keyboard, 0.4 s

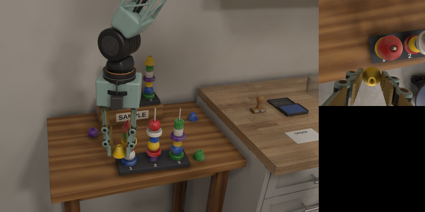R -97 591 814, -2 100 1, 100 2 -3, 43. Base. Camera 720, 2 47 88, 100 -5 0

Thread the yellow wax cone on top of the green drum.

> d64 r68 w17 q7 x5
